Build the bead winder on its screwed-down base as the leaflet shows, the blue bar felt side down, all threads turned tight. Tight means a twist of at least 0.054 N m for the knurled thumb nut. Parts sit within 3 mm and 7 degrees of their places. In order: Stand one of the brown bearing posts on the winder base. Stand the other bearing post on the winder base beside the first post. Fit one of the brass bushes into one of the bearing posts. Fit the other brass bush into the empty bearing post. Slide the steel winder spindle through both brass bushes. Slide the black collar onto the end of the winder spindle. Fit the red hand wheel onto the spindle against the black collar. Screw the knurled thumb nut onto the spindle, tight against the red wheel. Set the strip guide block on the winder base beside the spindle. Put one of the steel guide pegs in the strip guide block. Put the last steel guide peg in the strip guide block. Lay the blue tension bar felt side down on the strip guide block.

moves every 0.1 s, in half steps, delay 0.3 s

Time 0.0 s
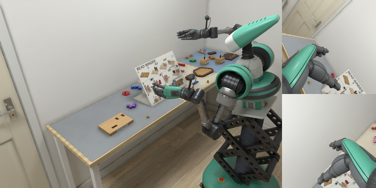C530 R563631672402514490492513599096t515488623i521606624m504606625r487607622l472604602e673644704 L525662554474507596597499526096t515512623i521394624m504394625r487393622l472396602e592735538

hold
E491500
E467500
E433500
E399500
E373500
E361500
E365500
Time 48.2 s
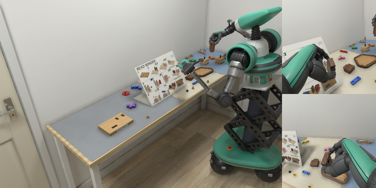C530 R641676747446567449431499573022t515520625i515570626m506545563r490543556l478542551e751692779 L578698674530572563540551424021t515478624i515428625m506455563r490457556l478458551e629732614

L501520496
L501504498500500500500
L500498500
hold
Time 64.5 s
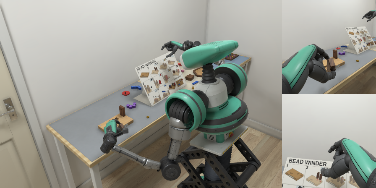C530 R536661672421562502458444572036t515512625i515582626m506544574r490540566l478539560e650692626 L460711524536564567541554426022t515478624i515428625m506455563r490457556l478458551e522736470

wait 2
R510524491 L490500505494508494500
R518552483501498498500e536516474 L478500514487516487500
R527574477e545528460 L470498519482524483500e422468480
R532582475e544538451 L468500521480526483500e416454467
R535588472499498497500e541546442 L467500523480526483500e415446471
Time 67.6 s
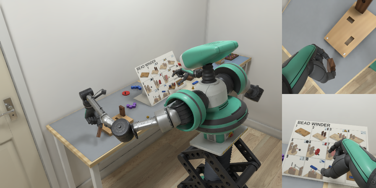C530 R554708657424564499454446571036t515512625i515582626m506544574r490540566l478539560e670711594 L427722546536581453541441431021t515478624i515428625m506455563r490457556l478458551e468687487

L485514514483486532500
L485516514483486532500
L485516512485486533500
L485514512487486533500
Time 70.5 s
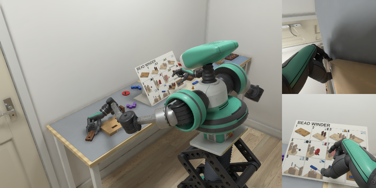C530 R554708657423564499454446571036t515512625i515582626m506544574r490540566l478539560e670711594 L411742556487561422598499482022t515478624i515428625m506455563r490457556l478458551e475694513

Lt500501500i500499500
Lt501502500i501498500
Lt501502500i501498500
Lt501506500i501494500m500501502r500501501l500501501
Lt501510500i501490500m500501505r500500503
Lt501510500i500489500m500500506r500502506l500501504
Lt501508500i500490500m500500506r500501503l501501503
Lt501505500m500500506r500502506l501501506
Lm500501505
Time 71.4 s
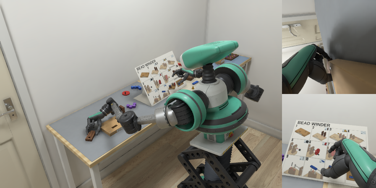C530 R554708657423564499454446571036t515512625i515582626m506544574r490540566l478539560e670711594 L411742556487561422598499482030t515485624i515423625m506456565r490457557l478459551e475695513

L500496500t501500500i501500500r500501505l500501505
L500472500t501494500i501505500r500500502
L502444501503500499500t501488500i501511500m500500498r500500499l500500499
L508414503515504494500t501484499i501514499m500500497r500500497l501500497
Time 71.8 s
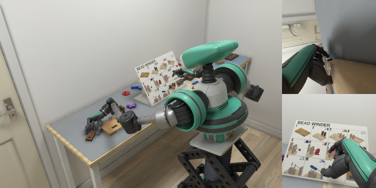C530 R554708657423564499454446571036t515512625i515582626m506544574r490540566l478539560e670711594 L411742556487561422598499482042t514492624i515414625m506456573r490459564l479460557e475695513

L513396504525506487500t500501500i500499500m500500501r500500501l501500500
L515386505530508485500r500500502e474458451
L516386508533510484500i499493501e479456457
L518388508535510484500l500500501
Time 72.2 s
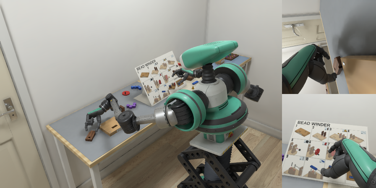C530 R554708657423564499454446571036t515512625i515582626m506544574r490540566l478539560e670711594 L412733556487564424598498481027t516482624i516424625m506456572r490460564l478461558e472691509

L518388508535510482500
R500500500 L518392508535510484500
L517398506534510486500
L519406506535510489500
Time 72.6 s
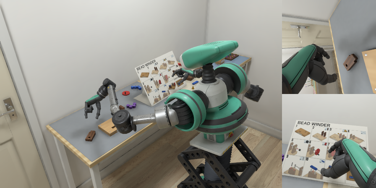C530 R554708657423564499454446571036t515512625i515582626m506544574r490540566l478539560e670711594 L415710559489581442596493473035t515487624i515418625m506456574r490460566l479461559e468683500

L519410506537510489500
L518416508537510489500e496480482
L516422508537510491500
L519428506538508494500
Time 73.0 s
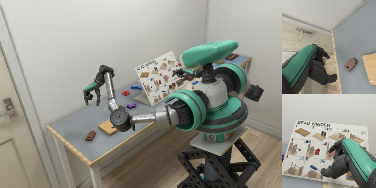C530 R554708657423564499454446571036t515512625i515582626m506544574r490540566l478539560e670711594 L419689561494593465593492464035t515488624i515418626m506456574r490460566l479461560e466678496

L519430506538508494500
L521436507538508494500
L518440508539508496500
L518446508539508498500
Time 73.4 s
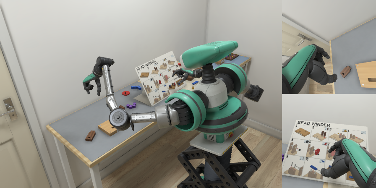C530 R554708657423564499454446571036t515512625i515582626m506544574r490540566l478539560e670711594 L423672563498600492590498456035t515488624i515418626m506456574r490460566l479461560e466675492

L521450507538510500500
L523454508538510500500
L520458509539508503500
L520466509539508503500
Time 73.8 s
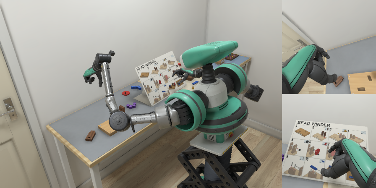C530 R554708657423564499454446571036t515512625i515582626m506544574r490540566l478539560e670711594 L427660566501598519587509452035t515488624i515418626m506456574r490460566l479461560e466676489

L522472510539510505500
L522480510538510507500
L522488510537510508500
L522498510537512508500
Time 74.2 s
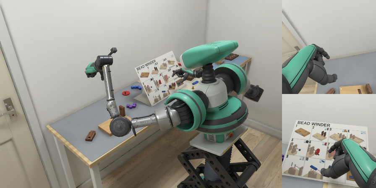C530 R554708657423564499454446571036t515512625i515582626m506544574r490540566l478539560e670711594 L432651569501589545584524451035t515488624i515418626m506456574r490460566l479461560e466680484

L523504512537512508500
L523508512537512510500
L521510511534512512500
L516510510527510509500
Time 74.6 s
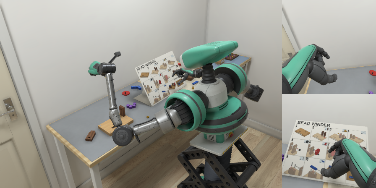C530 R554708657423564499454446571036t515512625i515582626m506544574r490540566l478539560e670711594 L436647571500574567578542453035t515488624i515418626m506456574r490460566l479461560e469690478

L513508506520506505500
hold
hold
hold
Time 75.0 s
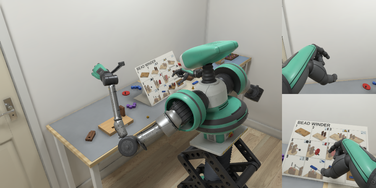C530 R554708657424564499454446571036t515512625i515582626m506544574r490540566l478539560e670711594 L441648574502557582571557459035t515488624i515418626m506456574r490460566l479461560e475702475

hold
L490524486497498497500t500502500i500499500
L478550471492494491500
L469570460490490486500
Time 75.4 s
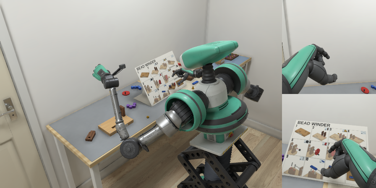C530 R554708657423564499454446571036t515512625i515582626m506544574r490540566l478539560e670711594 L441648575502553585570560461035t515488624i515418626m506456574r490460566l479461560e477704475

L465578454486488485500
L464586452486488485500
L464586452486488485500
L465586454487488483500
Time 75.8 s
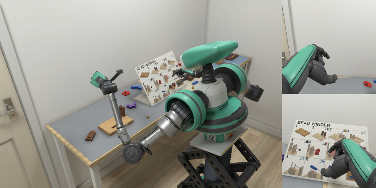C530 R554708657423564499454446571036t515512625i515582626m506544574r490540566l478539560e670711594 L437659569502557582576553462037t515489624i515418626m506456574r490460566l479461560e480707470

L463584454485488482500
L464584452484488484500
L464584452484486484500
L465586452486486485500
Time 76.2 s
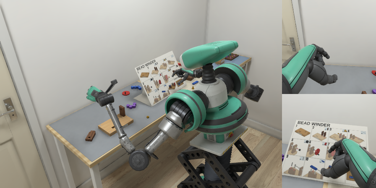C530 R554708657423564499454446571036t515512625i515582626m506544574r490540566l478539560e670711594 L429677559502565576584540464037t515489624i515418626m506456574r490460566l479461560e487712463

L465586454487488483500
L463584454487488483500
L463584454486488485500
L464584452486488485500
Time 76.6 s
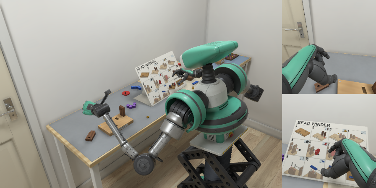C530 R554708657423564499454446571036t515512625i515582626m506544574r490540566l478539560e670711594 L422695548503572570591526469037t515489624i515418626m506456574r490460566l479461560e492715458

L464584452484488484500
L463582454484488484500
L466580457486488485500
L474564466489490488500
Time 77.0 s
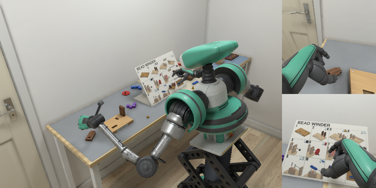C530 R554708657423564499454446571036t515512625i515582626m506544574r490540566l478539560e670711594 L414713538507577563596512475037t515489624i515418626m506456574r490460566l479461560e495717456

L481544475492492493500
L490520486
hold
L500498500500500500500
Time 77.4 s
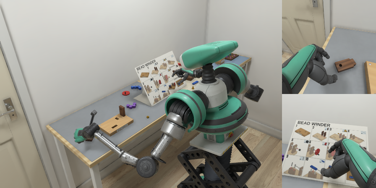C530 R554708657424564499454446571036t515512625i515582626m506544574r490540566l478539560e670711594 L408728530510581557598501482037t515489624i515418626m506456574r490460566l479461560e495716455

hold
L501500504
L502512524500502500500
L505524546
L507532555502502501500
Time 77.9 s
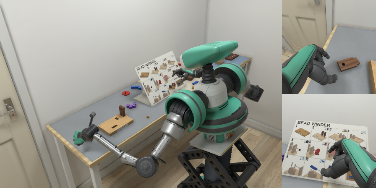C530 R554708657423564499454446571036t515512625i515582626m506544574r490540566l478539560e670711594 L407730529510582556598500483037t515489624i515418626m506456574r490460566l479461560e495716455

L506534551502502501500
L506532534
L504526518
L502514507
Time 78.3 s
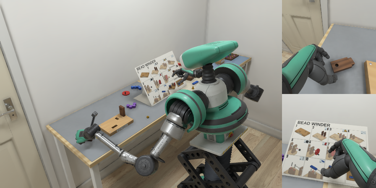C530 R554708657424564499454446571036t515512625i515582626m506544574r490540566l478539560e670711594 L408735538511582557598500481037t515489624i515418626m506456574r490460566l479461560e494718459

hold
hold
Lt500497500i500502500
Lt500494500i500505500
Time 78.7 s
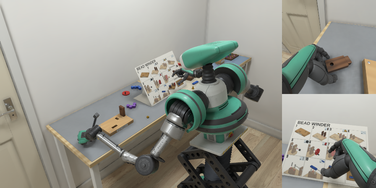C530 R554708657423564499454446571036t515512625i515582626m506544574r490540566l478539560e670711594 L408739542511582557598500481037t515489624i515418626m506456574r490460566l479461560e495719461

hold
Lt500496500i500505500
Lt500496500i500506500
hold
Lt500497500i500506500
Lt500496500i500506500
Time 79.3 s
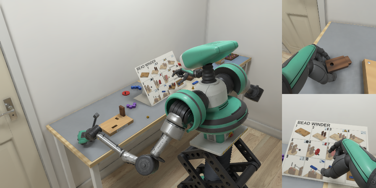C530 R554708657423564499454446571036t515512625i515582626m506544574r490540566l478539560e670711594 L408739542511582557598500481029t515484624i515423626m506456574r490460566l479461560e495719461

Li500506500
Lt500498500i500504499
Lt500493499i501508498m500500498r500500498l500500499
Lt501488498i502512497m500500497r500500497l501500497
Lt501486497i502512497m500500497
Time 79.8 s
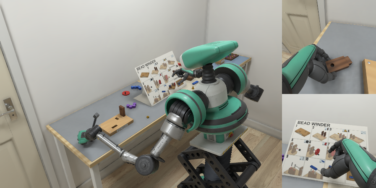C530 R554708657423564499454446571036t515512625i515582626m506544574r490540566l478539560e670711594 L408739542511582557598500481023t515481625i515429626m506456574r490460566l479461560e495719461

Lt501485497i501513497m500500497r500500497
Lm500500497r500500497l501500497
Lt501487498i501514497m500500497
Lm500500497r500500497
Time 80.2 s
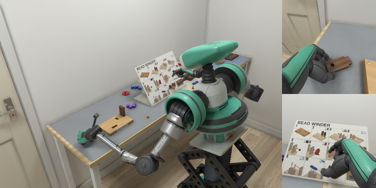C530 R554708657423564499454446571036t515512625i515582626m506544574r490540566l478539560e670711594 L408739542511582557598500481022t515480624i516430625m506456571r490460563l479461557e495719461

L500494500m500500497r500500497l500500498
L500474500
L501448503499502502500t501486497i502513497m500500497r500499497l500499498
L507430511492504504500
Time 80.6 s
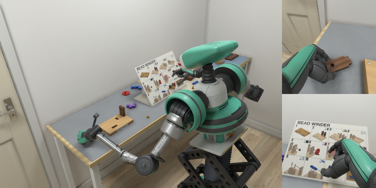C530 R554708657423564499454446571036t515512625i515582626m506544574r490540566l478539560e670711594 L408739542511582557598500481022t515480624i515430625m506456568r490460560l480461554e495719461

L516426520484506509500
L525444532477508513500m500499498r499499499l500499499
L533470539469510517500
L534482543466512518500
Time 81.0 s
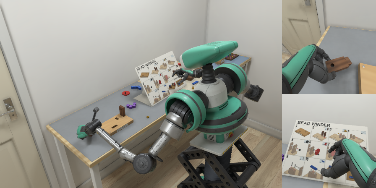C530 R554708657423564499454446571036t515512625i515582626m506544574r490540566l478539560e670711594 L409729543510584554598501479022t515480624i515430626m506456564r491459557l479460552e492717461

L534484543466512518500r500499499l500499500
L534484543469512517500
L536484544469512517500
L536484544468512519500
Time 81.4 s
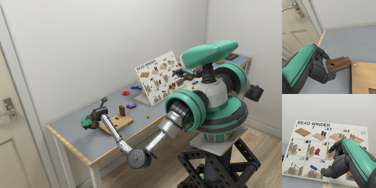C530 R554708657424564499454446571036t515512625i515582626m506544574r490540566l478539560e670711594 L415723550503594534595508471022t515480624i515430626m506455563r490458557l479459551e486712463

L536484544466512518500
L536486544466512518500
L536486544468512519500
L536486544468512519500
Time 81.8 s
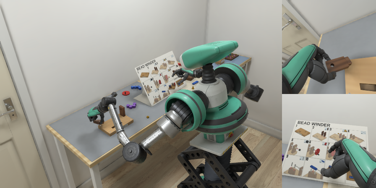C530 R554708657424564499454446571036t515512625i515582626m506544574r490540566l478539560e670711594 L422720558492599512591512461022t515480624i515430626m506455563r490458556l478458551e481708470

L536486544468512519500
L536486544466512518500
L536488544466510518500
L536488544468510519500
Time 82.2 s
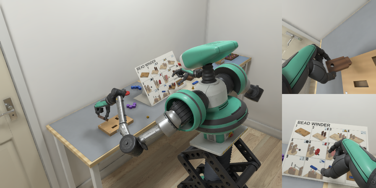C530 R554708657424564499454446571036t515512625i515582626m506544574r490540566l478539560e670711594 L429717566479597490586514451022t515480624i515430626m506455563r490458556l478458551e477706481

L536490542468512519500
L536488542466512518500e497480558
L536488542466510518500
L535488541468510519500
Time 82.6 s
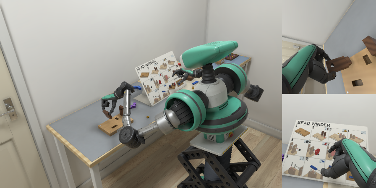C530 R554708657424564499454446571036t515512625i515582626m506544574r490540566l478539560e670711594 L436715575465589470580512441022t515480624i515430626m506455563r490458556l478458551e475705494

L536492542469512517500
L535490539469512517500
L534494537469510517500
L523510527479508512500
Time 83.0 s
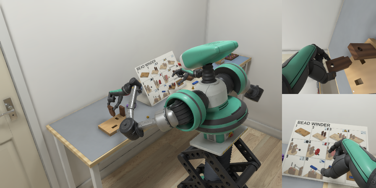C530 R554708657424564499454446571036t515512625i515582626m506544574r490540566l478539560e670711594 L443712583451574454574507433022t515480624i515430626m506455563r490458556l478458551e476701507

L512526515489504507500
L505524504495502503500
hold
L500500500
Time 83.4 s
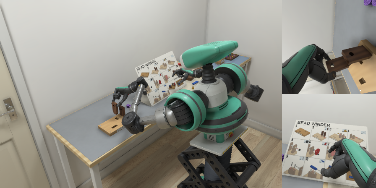C530 R554708657423564499454446571036t515512625i515582626m506544574r490540566l478539560e670711594 L448712589441559445569501427022t515480624i515430626m506455563r490458556l478458551e478699517

hold
L500502500
L501510496501498498500
L503520492499496497500
L503522492497496497500
L502518494497498497500
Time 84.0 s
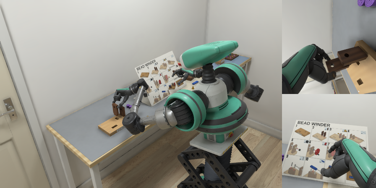C530 R554708657423564499454446571036t515512625i515582626m506544574r490540566l478539560e670711594 L448715590440558444569501427022t515480624i515430626m506455563r490458556l478458551e479700517

L501510496
hold
hold
hold
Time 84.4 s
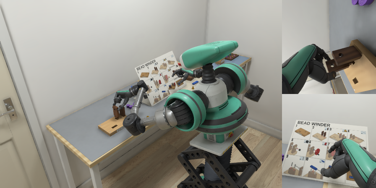C530 R554708657424564499454446571036t515512625i515582626m506544574r490540566l478539560e670711594 L449719588443558442570498429022t515480624i515430626m506455563r490458556l478458551e480701517

L498500499
L498500499498500499500
hold
L500502500
hold
L500502500
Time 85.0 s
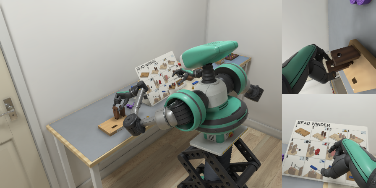C530 R554708657423564499454446571036t515512625i515582626m506544574r490540566l478539560e670711594 L449720588443558442570497429022t515480624i515430626m506455563r490458556l478458551e480701516

L500502500
hold
L500502500
hold
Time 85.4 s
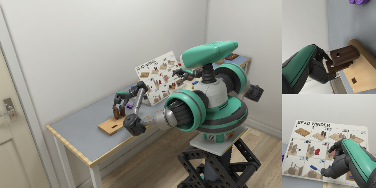C530 R554708657423564499454446571036t515512625i515582626m506544574r490540566l478539560e670711594 L449720588443558442570497429022t515480624i515430626m506455563r490458556l478458551e480702516

hold
L502500501
hold
L500502500
hold
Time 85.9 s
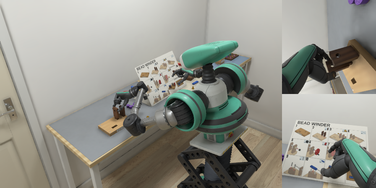C530 R554708657423564499454446571036t515512625i515582626m506544574r490540566l478539560e670711594 L449720588443558442570497429022t515480624i515430626m506455563r490458556l478458551e480702516

L501502498
hold
hold
hold
